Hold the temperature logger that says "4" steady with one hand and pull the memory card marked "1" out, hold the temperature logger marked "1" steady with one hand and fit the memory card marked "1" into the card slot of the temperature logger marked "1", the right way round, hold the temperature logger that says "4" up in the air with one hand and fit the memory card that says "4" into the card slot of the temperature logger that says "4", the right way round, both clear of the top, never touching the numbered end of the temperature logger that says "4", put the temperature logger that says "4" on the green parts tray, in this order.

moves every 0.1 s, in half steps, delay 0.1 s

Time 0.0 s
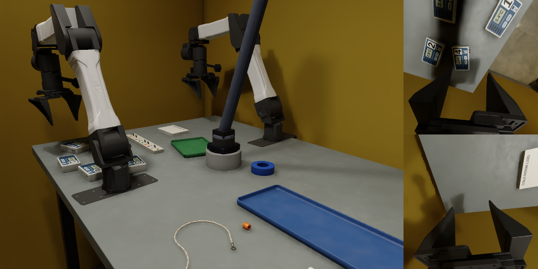C516 R507563602501600498424499435075 L395564505502600499424501435075

hold
L497508510500494502500
L494522528500486504495
L491544548500472504500
L492566568500460504500
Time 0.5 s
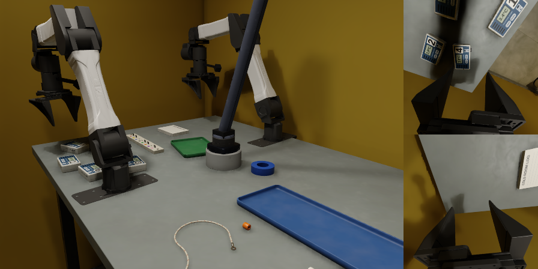C516 R507563602501600498424499435075 L395565507501600500427500432070

L494566568502460504500
L497552552502468504500
L498530532502480502500
L497516518
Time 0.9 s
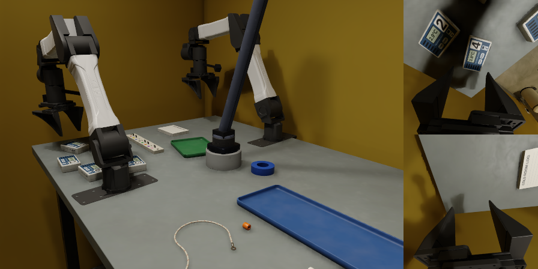C516 R507563602501600498424499435075 L395576517499600500446500416070

L497510510
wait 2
L496506506500500502500
L496508498500504500500
L495512488502506498500
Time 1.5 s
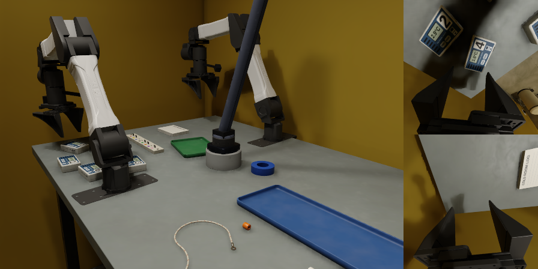C516 R507563602501600498424499435075 L394577518499600501448500415070

L497522484502512498500
L497530480502512498500
L497534486502510498500
L495536492500506498500
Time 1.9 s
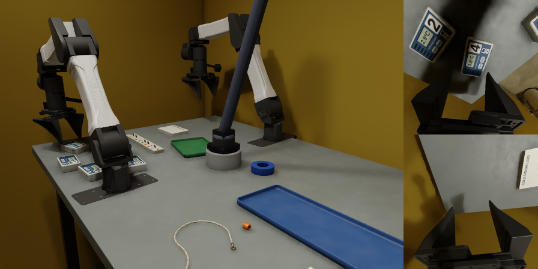C516 R507563602501600498424499435075 L394582516501600500442501418070

L496532498
L498530498
L500528494
hold
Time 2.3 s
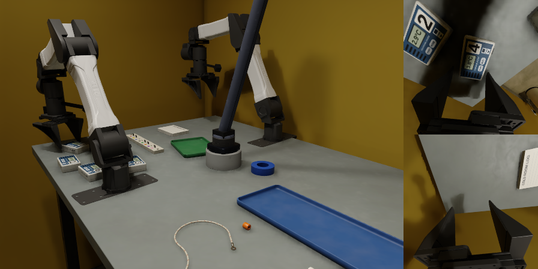C516 R507563602501600498424499435075 L393586516500600502441501419070

L502518494
hold
L502514496498500496460
L502512496498500496460
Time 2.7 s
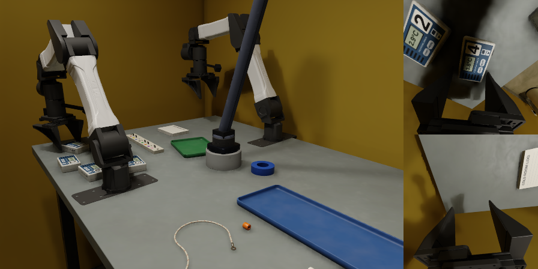C516 R507563602501600498424499435075 L393587515500600501441501419070

L502512496498500498460
L500512496498500498490
L500512496498500498490
L502512496498500498490
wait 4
L498488500500500500500
L498462504502500500500
L503436508504504502500
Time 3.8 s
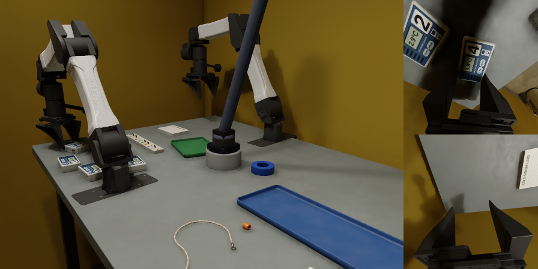C516 R507563602501600498424499435075 L393587515501600501441501419049

L509420515508512505500
L527418518512530507500
L549422523515550509500
L570432535519574513500
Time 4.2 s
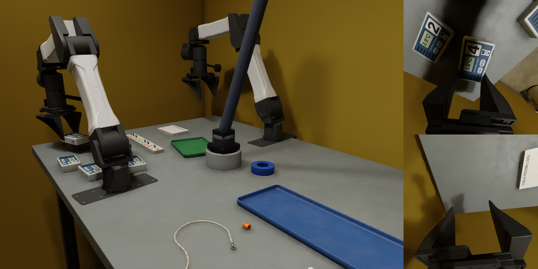C516 R507563602501600498424499435075 L396578516501600502435502424049

R498500498500500502496 L584448537521590517500
R483498485495498508500 L594466534521600517500
R466496468491496515487 L596478528519602517500
R442492442482494527500 L595482524517602519500
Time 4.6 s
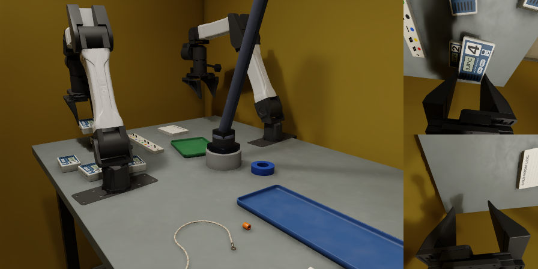C516 R506563601500600497424498435071 L409569523495599515406500467049

R419488421474490536487 L595484524517604521500
R408478404467486542500 L597482524519602521500
R407470394463486544487 L599482522521602521500
R413460386459484545500 L603482519523602523500
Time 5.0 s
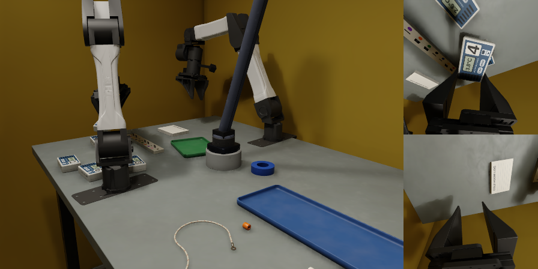C516 R493562589482596481431473432047 L426567528497596527405488530049

R421454383457484543487 L605480513525602524500
R433444382455484541500 L608478509527600524500
R442438380455482539493 L608476503529600524500
R455442387460480534500 L610476497530598526500
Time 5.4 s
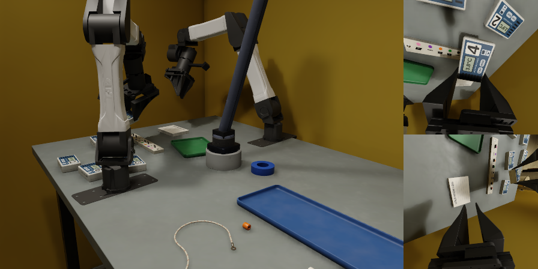C516 R478555568461579453450439439021 L445564531505591540445469577049

R470450398468480526500 L613474491532596526500
R486468413479482515500 L613474483535594524500
R495482428488484507500 L608474479535588522500
R499490446494486502500 L583478479529570518500
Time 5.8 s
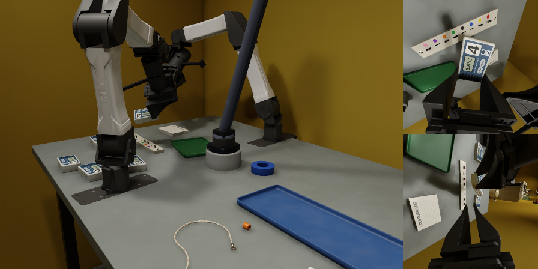C516 R471547549457560433468420449014 L465561529518585549504449586049

R500492462498490502500 L559482484523548512500
R502492476 L535488490514528507500
R501494488498498502500
hold
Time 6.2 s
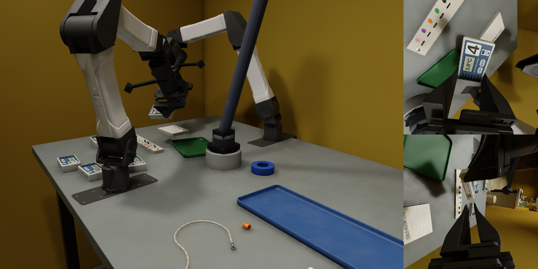C516 R471547542462559429472419448014 L477559526528581552537441572049

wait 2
R497502492498496500500
R489512487496492500500
R479524481494488498500
R471530478492486497500
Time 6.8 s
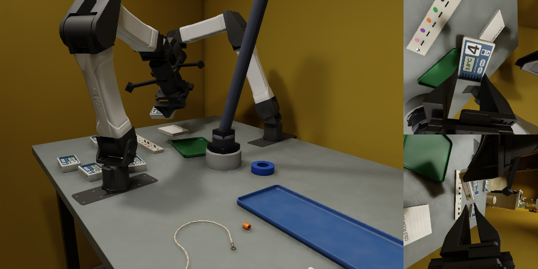C516 R471548541463559428473419448014 L477559526528581552538441571049

R471530476494486500500
R475524478
R485518481496494500500
R493512486496498500500
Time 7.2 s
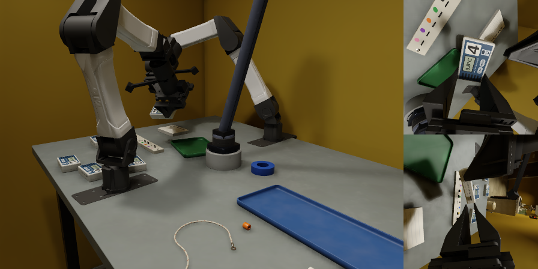C516 R467552538469557424475418448014 L477559526528581552538441571049

hold
R498508494496500498500
hold
hold
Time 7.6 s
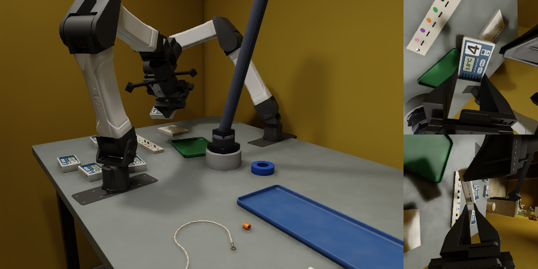C516 R466554536470557423476418448014 L477559526528581552538441571049

hold
R493504490500498502500 L496490506506498502500
R485502485502498504500 L487488509508494506500
R483504485502496506500 L485488509508494506500
R485504487502498506500 L489488509508496505500
R489502491502498504500 L494488508506496502500
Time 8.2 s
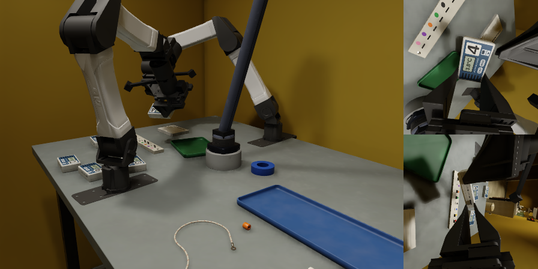C516 R464554535469557424479418447014 L475558526524581554538441572049

R491502491 L495488508506498502500
hold
R494502498500500502500
hold
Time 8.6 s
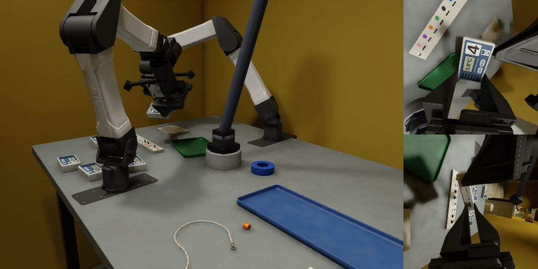C516 R463554533469557424481418447014 L474558526523581554538441572049

hold
hold
R496502500500500502500 L495488508506500504500
R494502504502500504500 L493488510508500506500
R494502502
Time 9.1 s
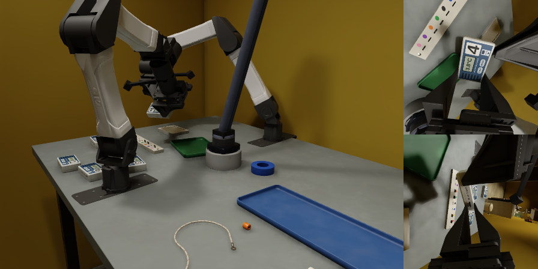C516 R463554534468557424481418447014 L475558526522581554538441572049

L495490508
hold
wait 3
R498502500500500500486
hold
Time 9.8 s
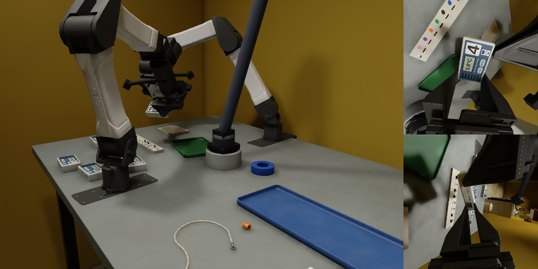C516 R462554534468557424482418446014 L474558527521581555539441571049

R500502502
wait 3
R502498502 L493506492496498502500
R504492504500502500500 L485520479488494503500
R504490504498502500500 L480534465482492507500
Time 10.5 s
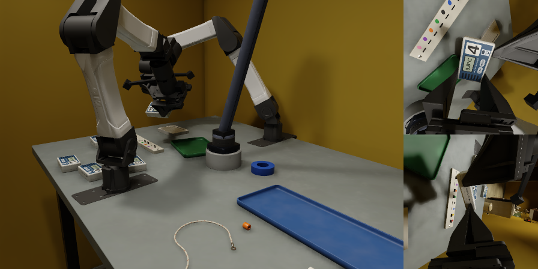C516 R462554534468556424482417447000 L474558527521581555539442571049

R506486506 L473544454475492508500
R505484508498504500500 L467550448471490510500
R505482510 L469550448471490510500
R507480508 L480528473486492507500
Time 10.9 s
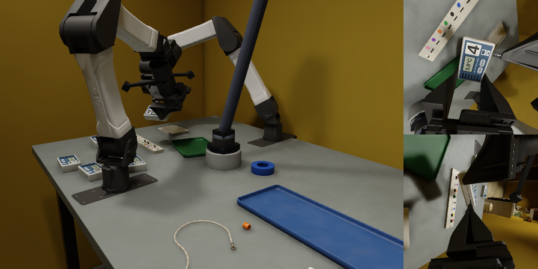C516 R463554535468556424481417447000 L472562523518585549538448576049

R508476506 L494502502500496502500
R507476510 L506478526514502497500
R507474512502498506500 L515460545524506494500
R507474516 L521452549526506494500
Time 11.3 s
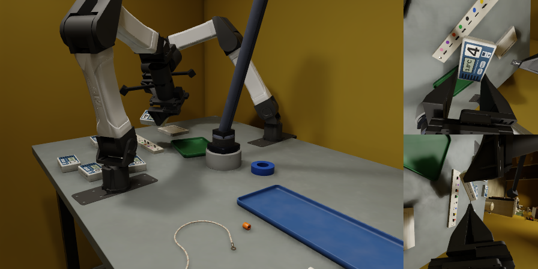C516 R464553536468556424479417448000 L471564520516588545538452579050

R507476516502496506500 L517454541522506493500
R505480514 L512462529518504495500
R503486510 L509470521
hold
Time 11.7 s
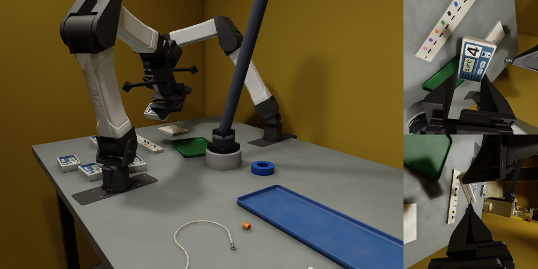C516 R466550539468556424482418446000 L473560525520582553539444573050

hold
R498500504
hold
hold
R497498516500504502500
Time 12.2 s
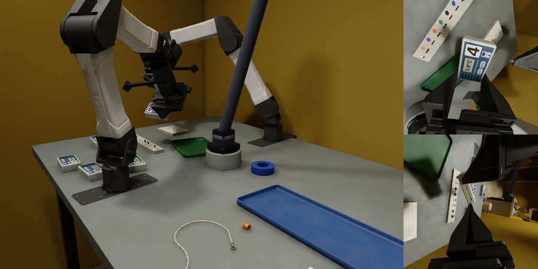C516 R466549539468556424482418446000 L473560526520582553539443572050

R496496530500508502500 L501478512508498497500
R497488554504516504500 L487484515502488494500
R497482576506524506500 L467492518497472492500
R510484597506534504500 L438500524491450485500
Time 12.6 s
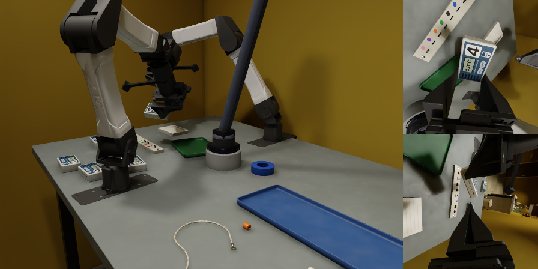C516 R466549545463557427479418447000 L472559526519582553535443575050

R523484612506542502500 L418508525485432479500
R537482617506548502500 L400512522484416473500
R543482611506550500500 L391514517482408471500
R539484587504540500500 L389514509484404471500
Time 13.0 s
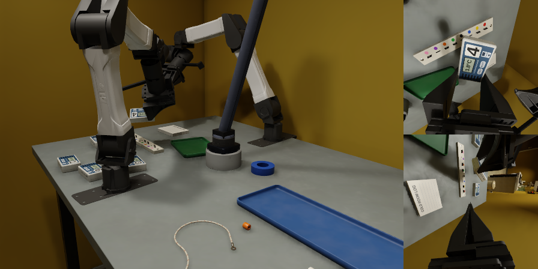C516 R470547566444558441466419453000 L457563529508586550491451586050

R530490562504528500500 L391514505486402471500
R518494535502516500500 L396512497488400473500
L396508493490398473500
R504496504502504500500 L398506490492398473500
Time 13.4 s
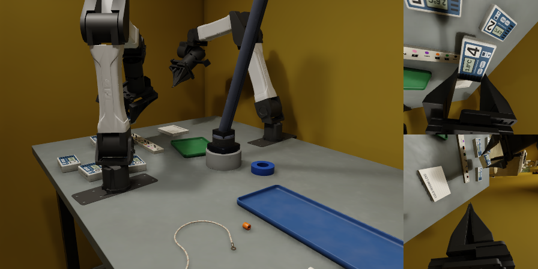C516 R474546576436559451459419458000 L438566529496591542433466566050

L399504486494398474500
L401504482496398476500
L403504480497398478500
L407504476497398478500
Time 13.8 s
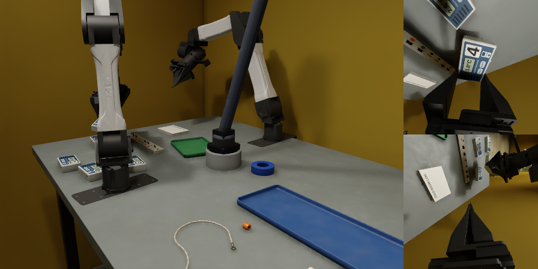C516 R474546576436559451458419458000 L420568526488594532402483512050

L407506474497398478500
L408516472495400480500
L414526470493406480500
L424538471491416481500
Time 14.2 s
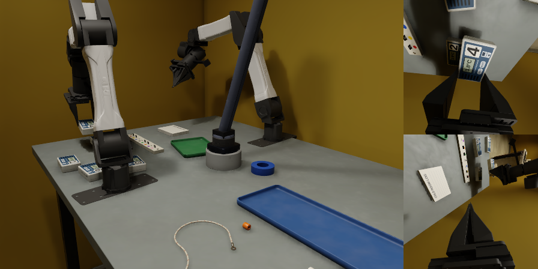C516 R474546576436559451458419458000 L404570521484596521413497451050

L436546472491428483500
L455556477491448487500
L473562480493466492500
L483556489
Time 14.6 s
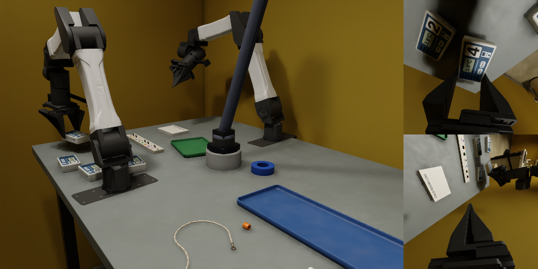C516 R474546576436559451458419458000 L394579516488599510439501421050

L493550492
L499540492
L501534492496496498500
L501526492
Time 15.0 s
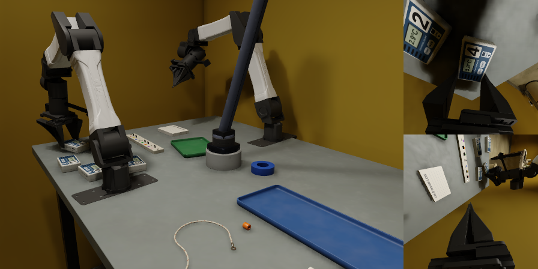C516 R474546576436559451458419458000 L393586516488599510442501418050

L500522494
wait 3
L500510496498498500516
L502500500500500500500
L500498500
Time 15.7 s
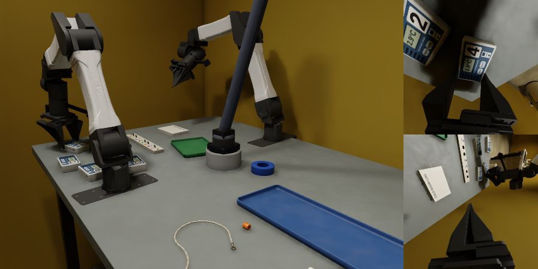C516 R474546576436559451458419458000 L393586516488599510442501418060

L498496498
L496482500500498502500
L494464500502498502500
L495440492504502502500
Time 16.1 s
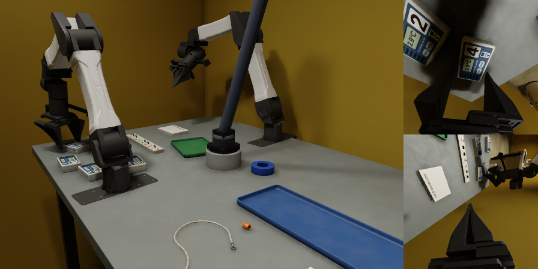C516 R474546576436559451458419458000 L393586515489599509442501418066

L503426478504508502503
L516430443500518500500
L526450407496528496500
L540474376490536493500
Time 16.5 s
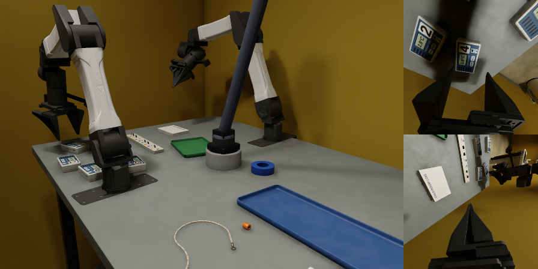C516 R474546576436559451458419458000 L395576509489599509436500423069

L549492365489540489500
L554502373489538489500
L551508391491534489500
R502494502 L541510420495526490500
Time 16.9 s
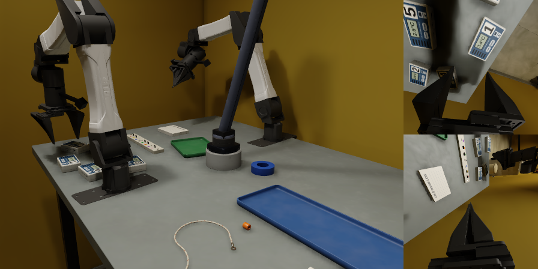C516 R474546576436559451458419458000 L403574486496600504420499440069

L529508448497516492500
L516506473498508494500
L511502487
hold
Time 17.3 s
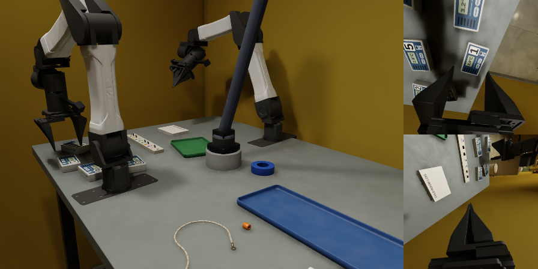C516 R474546576435559451458419458000 L407576478500600501415501448069

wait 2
L502510500500506500500
L496520506498512500500
L491532509496516500500
L491542511496518500500
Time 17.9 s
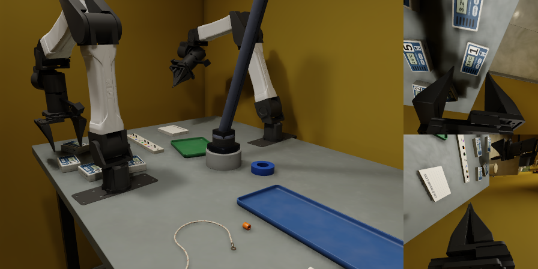C516 R474546576435559451458419458000 L406577478500600501413500450069

L495544508496514500500
L498542504496510500500
L498538502
L500532500
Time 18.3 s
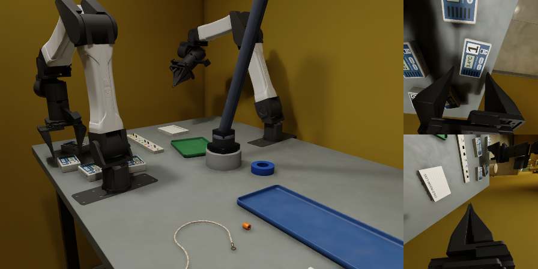C516 R474546576435559451458419458000 L405583480499600500410500457069

L500522498
hold
hold
L502508496
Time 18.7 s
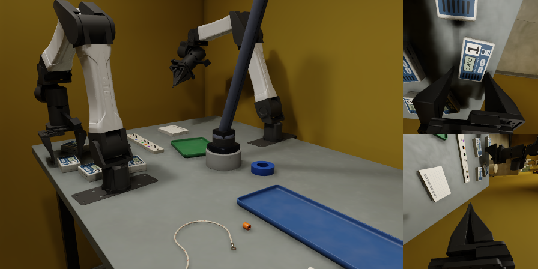C516 R474546576435559451458419458000 L404587481499600500409500458069

L502508496498502500460
L502508496498502500460
L502506496498502500460
L502506498498502500490
L502506498498502500490
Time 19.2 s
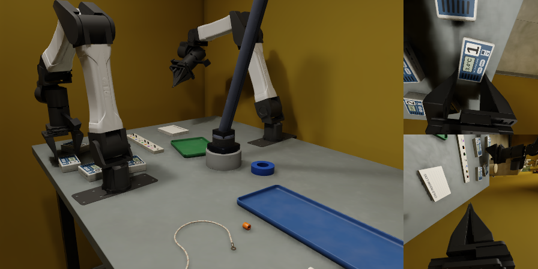C516 R474546576435559451458419458000 L404587481499600500409500458049

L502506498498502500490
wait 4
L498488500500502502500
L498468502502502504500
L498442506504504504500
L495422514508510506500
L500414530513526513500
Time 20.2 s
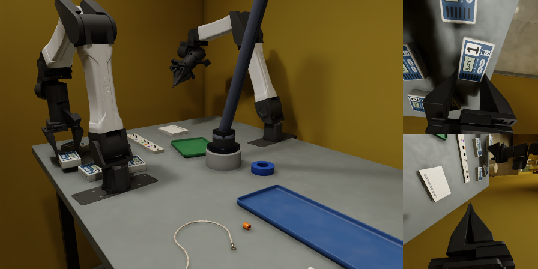C516 R474546576435559451458419458000 L405582481500600500409500458049

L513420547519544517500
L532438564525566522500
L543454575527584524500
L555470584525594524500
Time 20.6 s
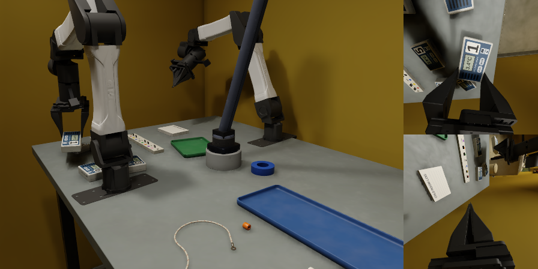C516 R474546576435559451458419458000 L408570490491599514401493487049

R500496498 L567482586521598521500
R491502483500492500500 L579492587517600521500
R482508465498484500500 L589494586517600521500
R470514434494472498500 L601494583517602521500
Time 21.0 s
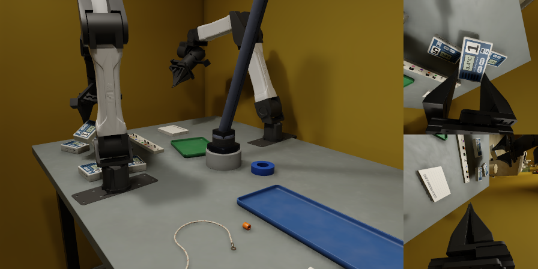C516 R474546575437559449459419457000 L420567506491595532414477545049

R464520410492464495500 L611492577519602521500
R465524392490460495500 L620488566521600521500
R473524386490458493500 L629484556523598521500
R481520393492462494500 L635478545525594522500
